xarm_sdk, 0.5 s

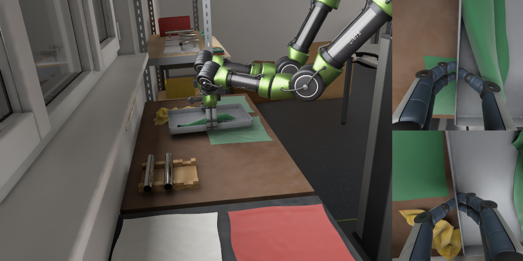R 574 -375 851, 0 0 -100, -3 100 0, 0, tips 0 -9 144, 12 5 146, -12 6 146. L 569 -160 849, 0 -1 -100, 0 -100 1, 0, tips 0 7 144, 12 -8 146, -12 -7 146. Base. Camera 669 1107 1370, -3 -92 -39, -100 6 -7
right.set_servo_cartesian([574.0, -374.8, 850.6, 179.9, 0.0, -178.4])
right.set_gripper_position(0)
right.move_thumb(0.0, -8.5, 144.3)
right.move_index(11.5, 5.4, 146.2)
right.move_middle(-11.5, 5.9, 146.0)
left.set_servo_cartesian([569.0, -159.6, 849.4, 179.7, -0.2, 0.0])
left.set_gripper_position(0)
left.move_thumb(0.0, 6.7, 143.6)
left.move_index(11.5, -8.2, 146.1)
left.move_middle(-11.5, -6.8, 146.0)
base.move(0.0, 0.0, 0.0)

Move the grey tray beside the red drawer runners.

right.set_servo_cartesian([568.3, -372.4, 853.2, 179.8, 0.0, -179.6])
right.move_thumb(0.0, 11.3, 133.4)
right.move_index(11.5, -11.5, 138.1)
right.move_middle(-11.5, -10.3, 137.6)
left.set_servo_cartesian([568.0, -157.5, 852.4, 179.6, -0.3, 0.1])
left.set_gripper_position(3)
left.move_thumb(0.0, -13.2, 131.7)
left.move_index(11.5, 6.6, 140.2)
left.move_middle(-11.5, 7.9, 139.2)
base.move(-0.1, -0.1, 0.0)
